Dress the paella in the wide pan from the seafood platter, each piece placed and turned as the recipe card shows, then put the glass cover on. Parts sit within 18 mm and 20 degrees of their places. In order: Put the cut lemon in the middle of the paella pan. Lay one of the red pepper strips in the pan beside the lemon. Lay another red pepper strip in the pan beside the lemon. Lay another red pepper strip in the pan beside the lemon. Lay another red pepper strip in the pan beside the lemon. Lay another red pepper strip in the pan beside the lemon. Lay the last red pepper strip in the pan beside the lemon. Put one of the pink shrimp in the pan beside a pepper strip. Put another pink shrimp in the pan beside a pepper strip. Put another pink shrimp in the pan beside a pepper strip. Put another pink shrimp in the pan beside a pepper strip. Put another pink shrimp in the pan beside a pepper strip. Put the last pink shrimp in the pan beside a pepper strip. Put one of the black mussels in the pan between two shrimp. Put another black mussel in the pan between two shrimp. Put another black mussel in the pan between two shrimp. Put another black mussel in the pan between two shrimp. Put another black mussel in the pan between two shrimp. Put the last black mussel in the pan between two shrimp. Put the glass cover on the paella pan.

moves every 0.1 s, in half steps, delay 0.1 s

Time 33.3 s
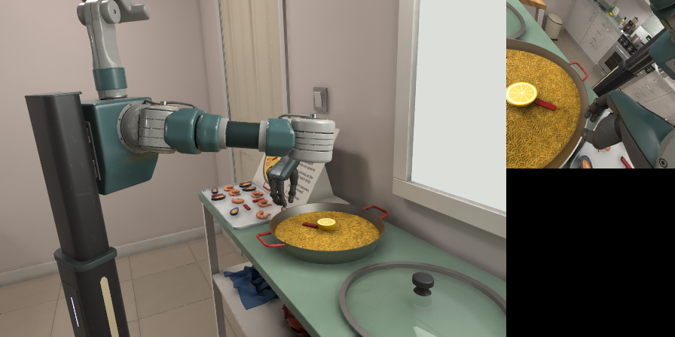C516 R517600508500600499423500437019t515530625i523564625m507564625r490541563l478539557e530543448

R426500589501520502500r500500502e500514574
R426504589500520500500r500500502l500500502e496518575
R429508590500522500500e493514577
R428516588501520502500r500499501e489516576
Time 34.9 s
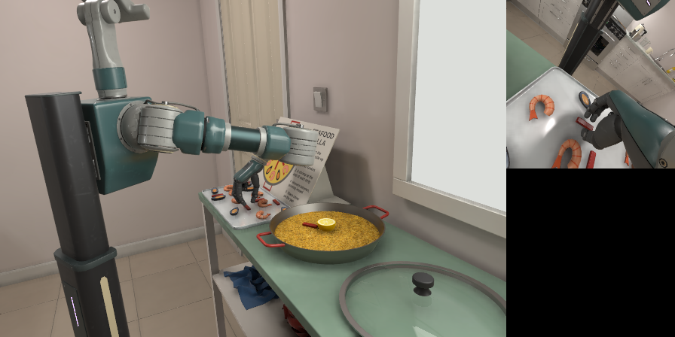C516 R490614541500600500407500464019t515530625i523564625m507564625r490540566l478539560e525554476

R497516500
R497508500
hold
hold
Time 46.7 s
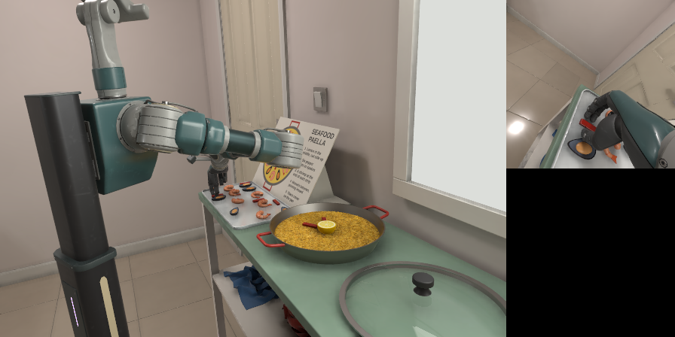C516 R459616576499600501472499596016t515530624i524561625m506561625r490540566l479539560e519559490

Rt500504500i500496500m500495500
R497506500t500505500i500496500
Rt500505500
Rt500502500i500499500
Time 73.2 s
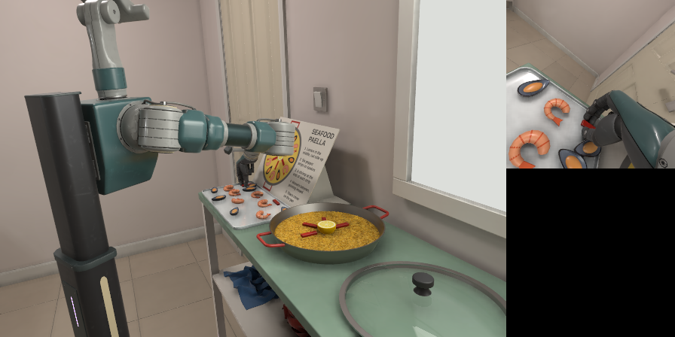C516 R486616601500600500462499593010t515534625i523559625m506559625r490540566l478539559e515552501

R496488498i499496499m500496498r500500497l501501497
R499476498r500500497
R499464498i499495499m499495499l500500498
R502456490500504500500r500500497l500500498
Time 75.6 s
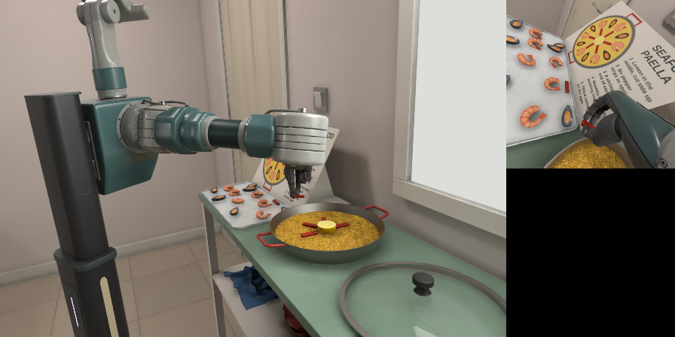C516 R530600512500600501532500595009t515535624i524559625m506559625r490542556l478542551e515534406

R546500406499520498500
R546500406499520498500e445486436
R546500406498520501500e444490440
R546502406500522500500t500508498i499495498m500495497r500501499
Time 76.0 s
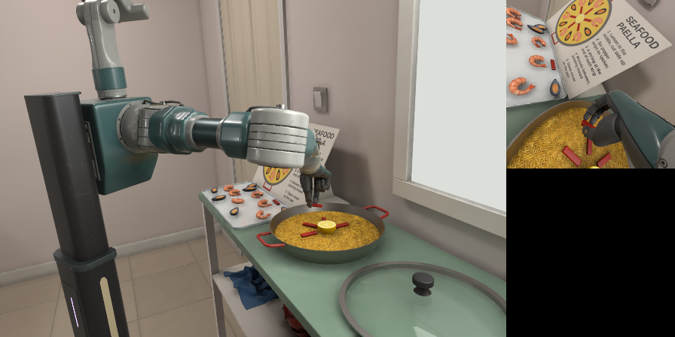C516 R540600492500600501546499589009t515535624i524559625m506559625r490542556l478542551e503531393

R544506407499522498500
R541508415499520498500
R534512432500520500500
R522510455500516500500t501510497m500496499
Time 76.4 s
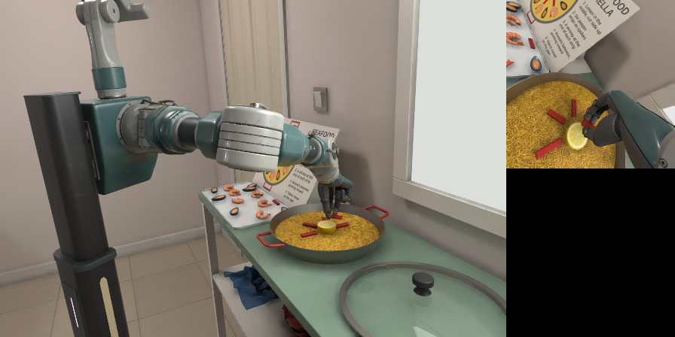C516 R550602473500600501559499581009t514534625i523558625m506558624r490543556l478542551e494528386

R509506479
hold
R497500503
hold
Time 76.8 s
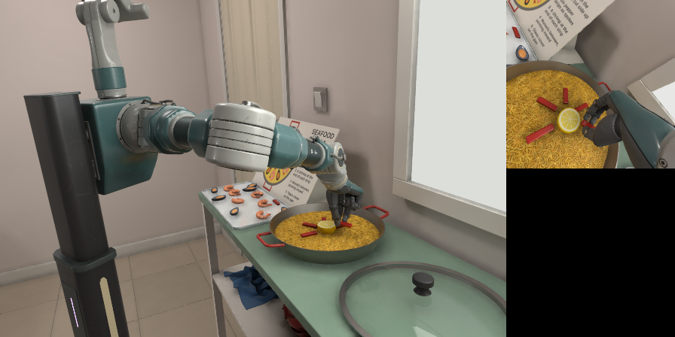C516 R552603468500600501563499578008t514535625i523558625m506558625r490543556l478542551e493527385

hold
hold
R497500503
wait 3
R500510506
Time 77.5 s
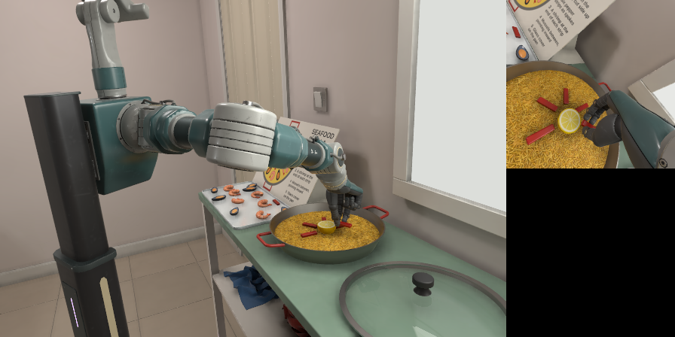C516 R552603469500600500563500578008t514535625i523558625m506558625r490543556l478542551e494527385

R502520509500502500500
R501528507
R498530504
R497524500e507508505
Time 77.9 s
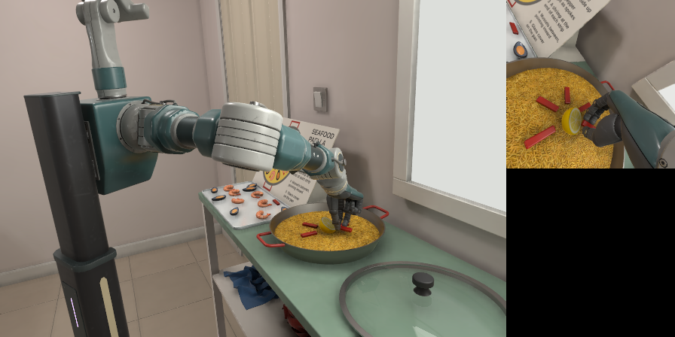C516 R553609470500600500564500577008t514535624i523558625m506558625r490543556l478542551e496528387

R497516500
hold
hold
Rt502508498i499497499m500497498
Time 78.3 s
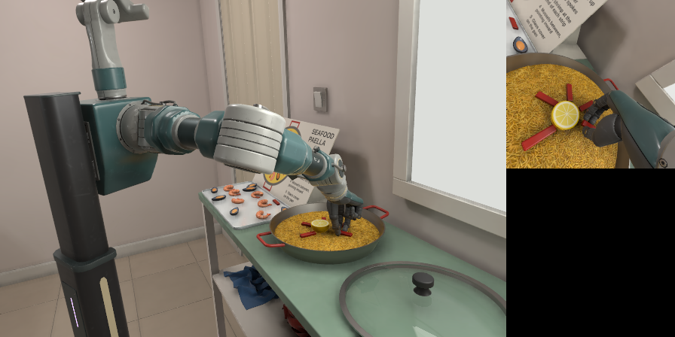C516 R553610470500600501564500577008t514535624i523558625m506558625r490543556l478542551e497529387

R498498501t500502500i500499500m500499500
R498496501t500499500i500501500m500501500
R497490503t500499500i500501500m500501500
R496474501t500498500i500502500m500502500
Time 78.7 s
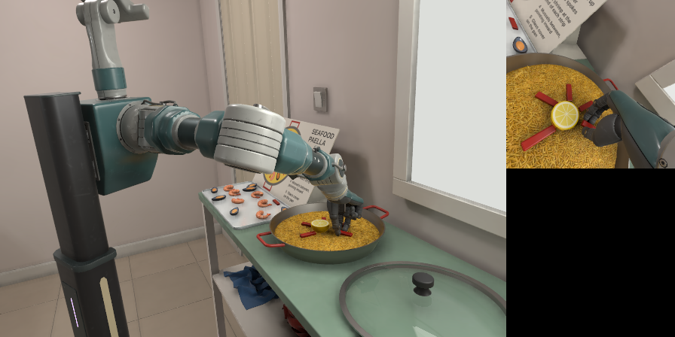C516 R553610470500600500564500577011t514533625i523559625m506559625r490543556l478542551e496529387

R494458505t500498500i500503500m500503500
R484458527500508500500t500497500i500503500m500503500
R469470553500516500500m500503500r500499504l501498502
R457480579500518500500l500499503
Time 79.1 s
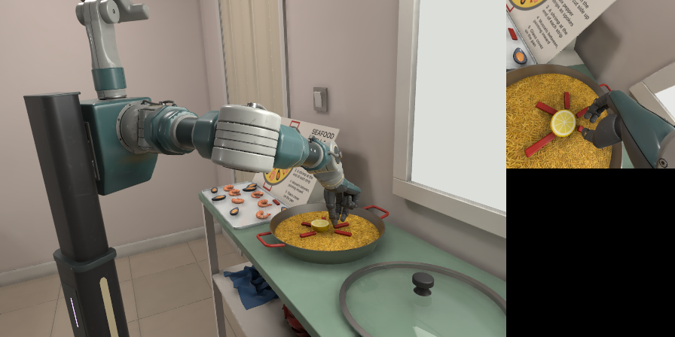C516 R549602475500600501568500573017t514530625i523562625m507563625r490543556l478542552e497529387

R450486593500520500500i500501500r500498507l501498505
R447492598500520500500t501500500l500499503
R446496599500520500500r500500504
R444498598500520500500r500500502l500500502
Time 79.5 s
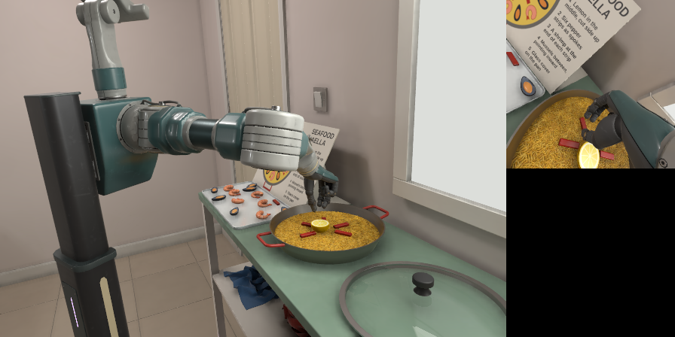C516 R539600495500600501578499563019t515530625i523563625m507564625r490541563l478540556e510532399

R444498598500520500500r500500502
R444500598498520501500e571516616
R443500599497520500500r500500502l501500502e564514630
R446502599499520498500e552514637
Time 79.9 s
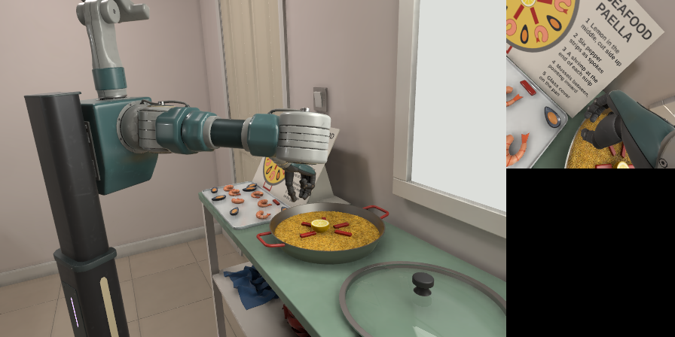C516 R528600517500600500586500551019t515530625i523563625m507564625r490541565l478540558e525536424

R444510598500520500500e538520639
R444516595500520500500l500499501e523524641
R448524590500518500500r500499500e510524634
R458532571500518500500
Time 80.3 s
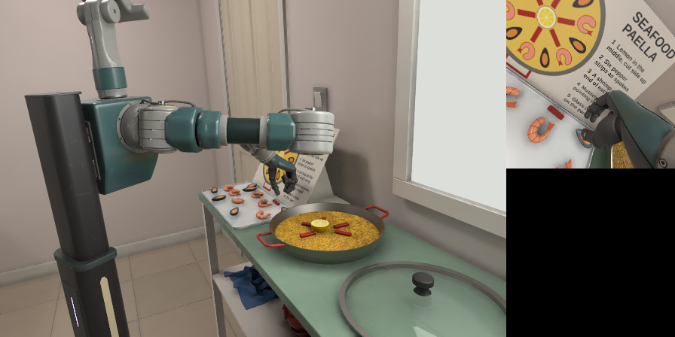C516 R517604537500600500593500538019t515530625i523563625m507564625r490541566l478539560e530541454

R469538550500518500500
R482526526502512499500
hold
hold
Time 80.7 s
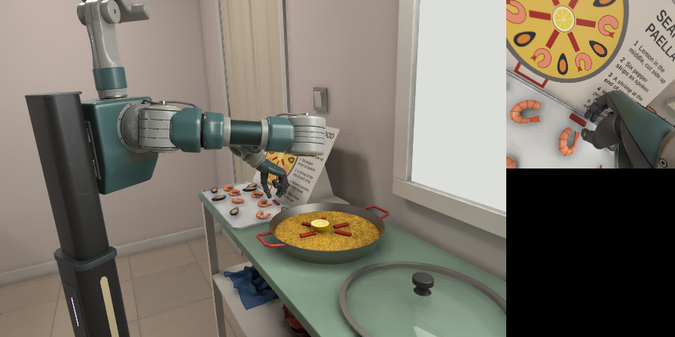C516 R513609544500600501596500530019t515530625i523563625m507564625r490540566l478539560e529545465

hold
hold
hold
R500502513t500502500i500499501m500499500
R503506521t500506498i500499500m500498499r500500499l501500499
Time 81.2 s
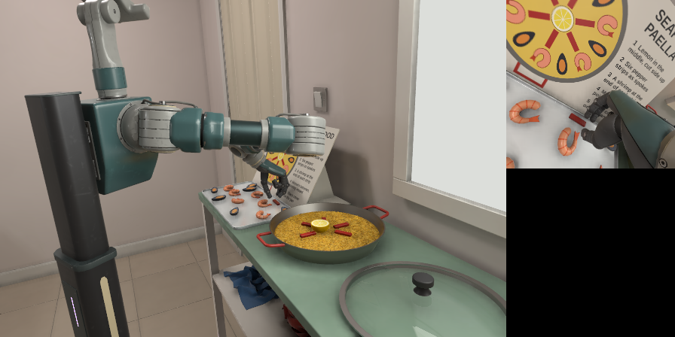C516 R513609544500600501595500530019t515530625i523563625m507564625r490540566l478539560e529545466

R502518517t500503500m500498500r500501500l501500500
R500526506t500503499i500498499
R499524498t500505499i500497499m500498499r500500499l500501499
R497516497500500500500t500500499i500501500m500499500r500499500l500501500
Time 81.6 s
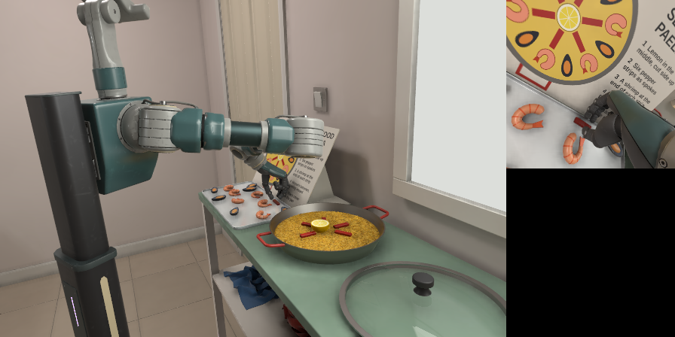C516 R514613547500600500595500530013t515534624i523561625m507562625r490541566l479539560e528547468

R496506498t500503499i500499500m500498499r500500499l500500499
R494502500t500497501i500501501m500500501r500500501l500500501
R487500498t500500501i500501500m499500500
R482500494t501504499i500498499m500498499r500500498l500500499
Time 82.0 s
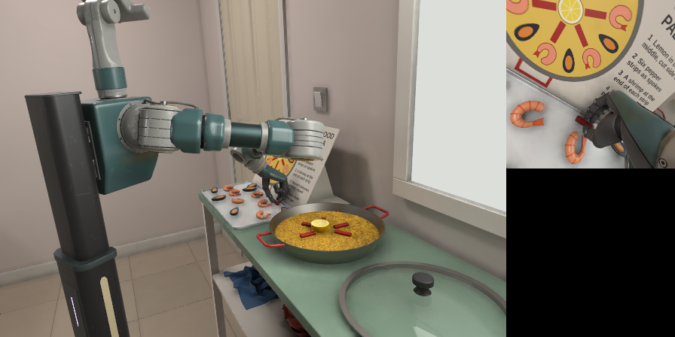C516 R514615547500600501595500530011t515535624i523561625m506560625r490540566l479539559e528548468

R475500492t500498500i500499500m500500501r500501500l501500500
R475500492t500497501m500500501r500500501
R479498494t500497501i500503501m500501501r500500501l500500501
R486498496t500498501i500500501e500494506
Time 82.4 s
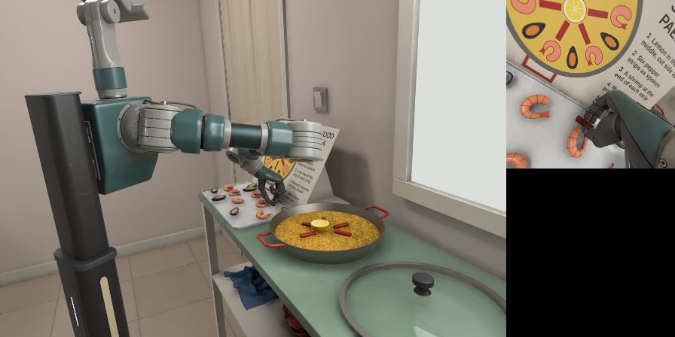C516 R510615545500600501595500530011t515534624i523560625m506560626r490540566l479539559e528549469

R493490498
R497478497i500498500
R503470492
R507470486
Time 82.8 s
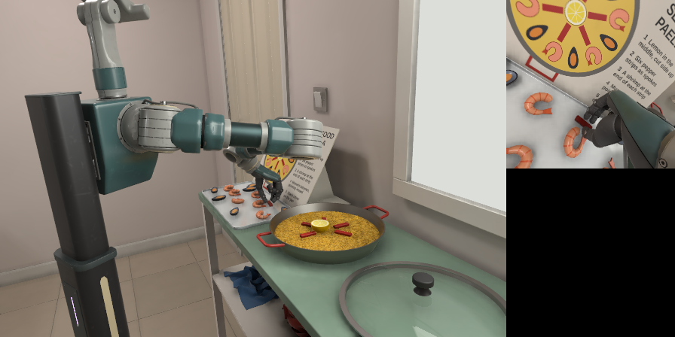C516 R509611544500600501595500530012t515533625i523560626m506560625r490540566l478539560e529547468

R505482488
R500492494
hold
hold
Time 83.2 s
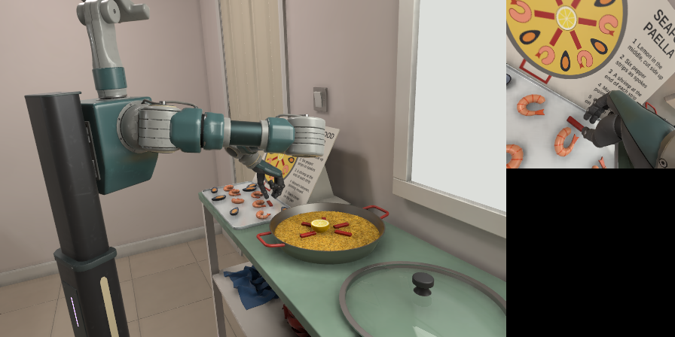C516 R510609543500600501595500530012t515533625i523560625m506560625r490540566l478539560e529545466

R499510511500510500500t500498500i500503500m500502500
R500520518500520500500t500497500i500504500m500504500
R499528517499516498500m500503500
R498530507
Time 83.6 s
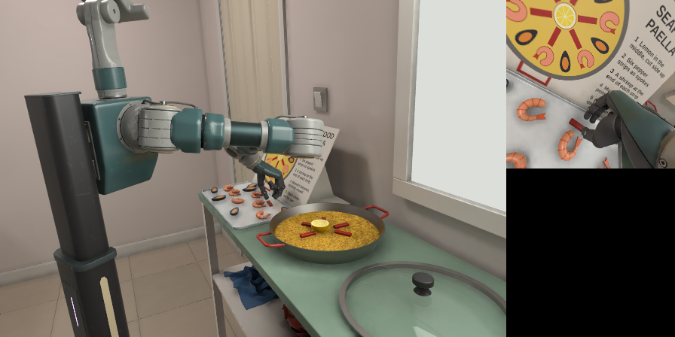C516 R510612545500600500598500521017t515531625i523563625m506563625r490540566l478539560e528548471

R499524498
R497516497
R497508500
hold
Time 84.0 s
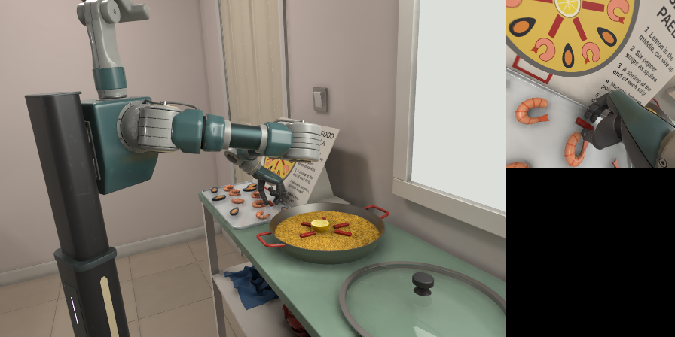C516 R510616546500600500598499520019t515530624i523564625m506564625r490540566l478539560e527550471

R497504500500500500500
Rt501499500
Rt501504500i500497500m500497500
Rt501506500i500495500m500495500
Rm500495500
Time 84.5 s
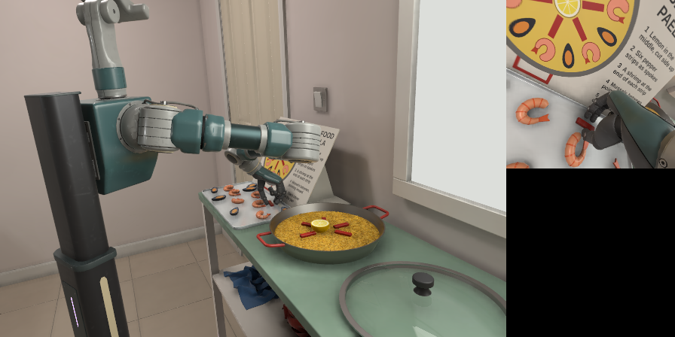C516 R510616546500600500598500520017t514531625i523563626m506562625r490540566l478539560e527550471

Rt501506500i500494500m500495500
Rt501506498i500498499m500498499
Rt502510497i500497499m500497498r500500498l501500498
R499504498t502513496i499497498m500496498r500500497
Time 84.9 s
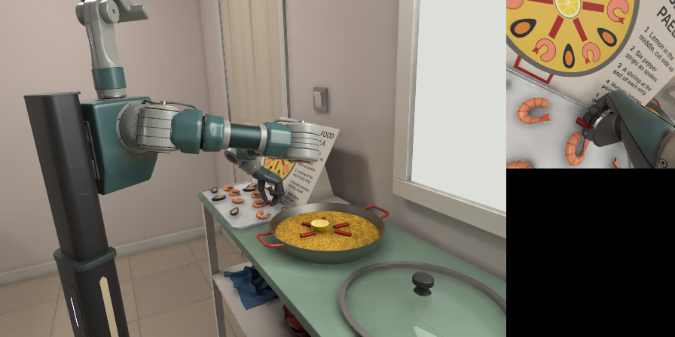C516 R510616546500600500598500521010t514533625i524558625m506558625r490540566l478539560e527550471

R499494498l501500497
R499484498t501511497i499496498r500500497e503486500
R497470500i499495499m499495498r500500497l501500497
R497460497t501509497r500500497
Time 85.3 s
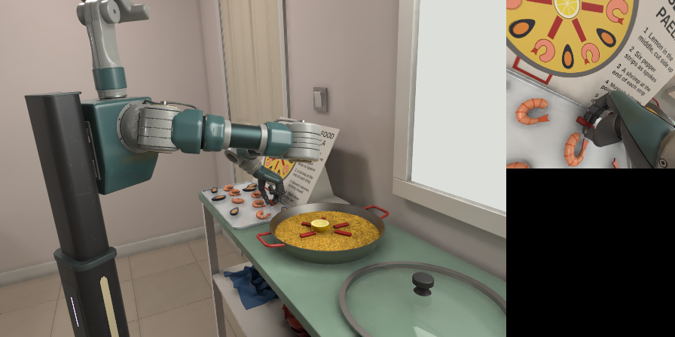C516 R511614546500600500598500520009t515535624i523559625m507559625r490540562l479539557e528548471

R504452480500504500500r500500497l500500498
R513452460500508500500r500500497l500500498
R523458435500512500500
R529468414500512500500r500501498l500501498
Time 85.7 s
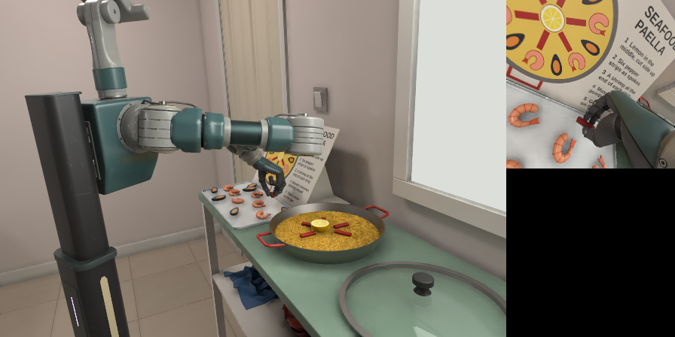C516 R513604540500600501599500517009t515535624i523558626m506558625r490540559l479539554e530544463

R531478405500512500500e505474398
R534484402499510498500
R536492403499510498500r499501499l500501499
R534498402498512501500
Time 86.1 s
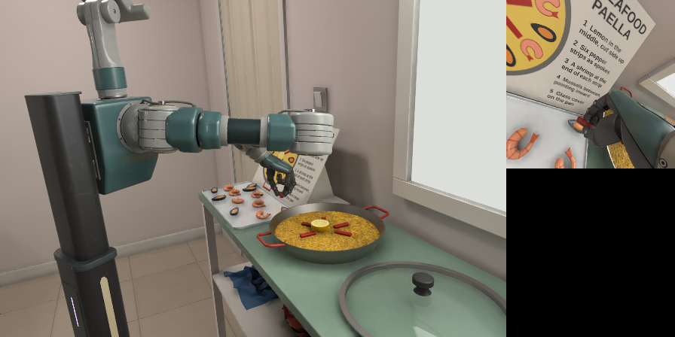C516 R520600520501600501600499508009t515535624i523558626m506558625r490541558l479540552e529539440

R533498400498512501500
R533498400500510500500t500509497r500501499l500501499
R534500402499510498500
R534500402499512498500
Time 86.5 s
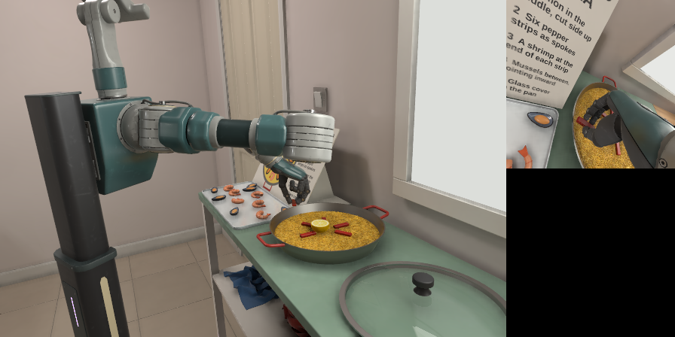C516 R528600498500600500600500500009t514535624i523558626m506558625r490542556l478542551e521536416

R534500402500512500500
R536500401500512500500
R534502402500512500500
R533506406499510498500e429482426
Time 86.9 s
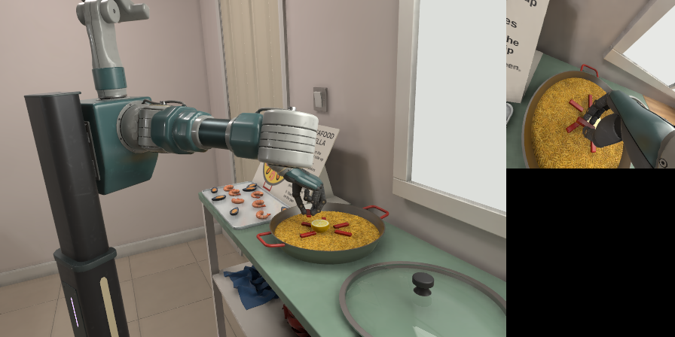C516 R537601475500600500600500491009t514535624i523558625m506558625r490542556l478542551e507531396

R529512420499510498500e439486441
R522512439500510500500e456494464
R511508467500508500500e477496483
R502502490
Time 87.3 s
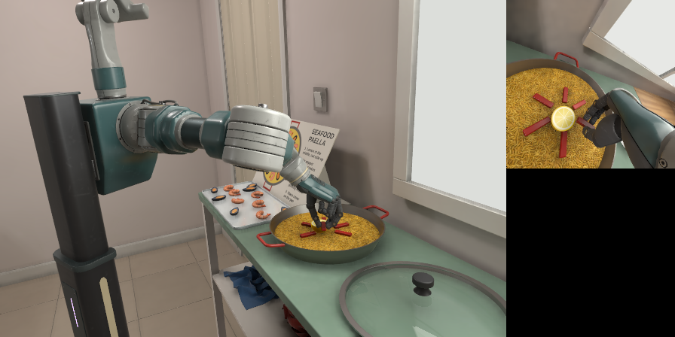C516 R542603461500600500599500484009t514535624i523558625m506558625r490542556l478542551e498529388

R497500500
hold
R498502501
R501510504
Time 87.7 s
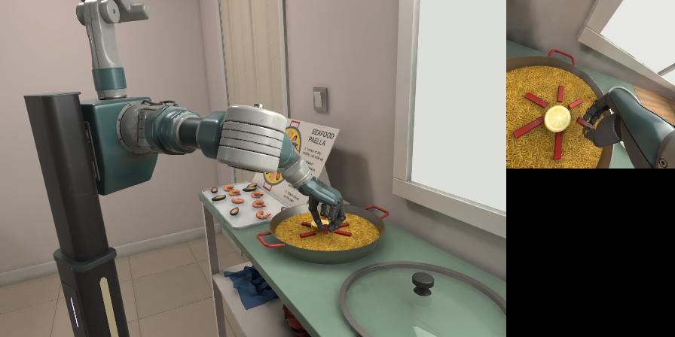C516 R542603461500600500599500484009t514535624i523558625m506558625r490542556l478542551e498529388

R502520509500498500500
R502528509
R501530504
R498524501
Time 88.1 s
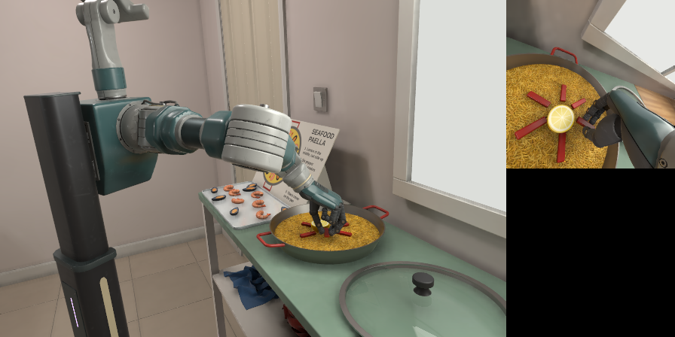C516 R543608462500600500599500485009t514535624i523558625m506558625r490542556l478542551e501529390

R497516500
hold
hold
hold
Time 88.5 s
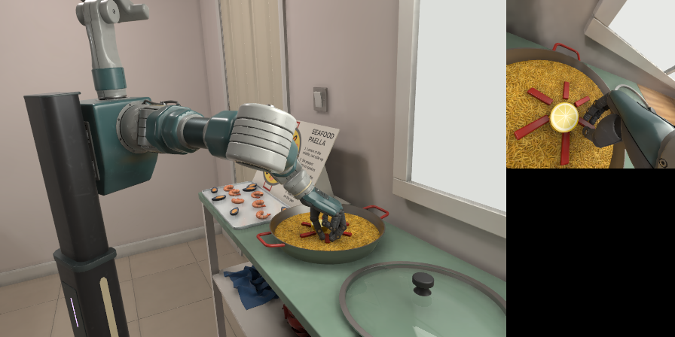C516 R543610462501600500599500485009t514534624i523558625m506558625r490542556l478542551e501530391

Rt500505499i500498499m500498499
R497500500t500501500i500501500m500499500
R497496500t500499500m500501500
R497490500t500498500i500502500m500502500
R497474500t500498500i500502500m500503500
R494460505500498500500t500497500i500503500m500503500
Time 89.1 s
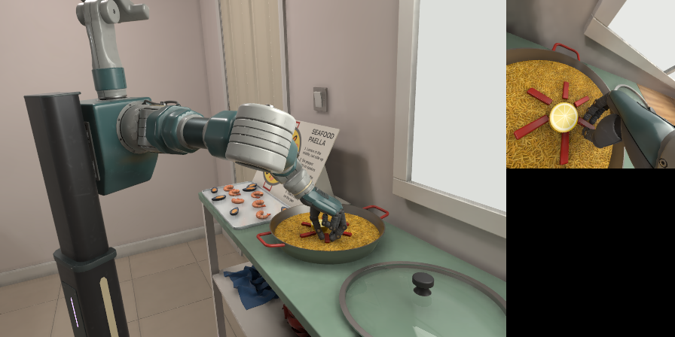C516 R543609462500600500599500484013t514532624i523560625m506560625r490542556l478542551e500529390

R484458527500490500500t501492500i500509500m500508500r500500503l500499503
R469468553500482500500t501487500i500513500m500513500r500499504
R457480579500476500500t501486500i500515500m500515500r500498508l501498506
R449486594500476500500l500499503
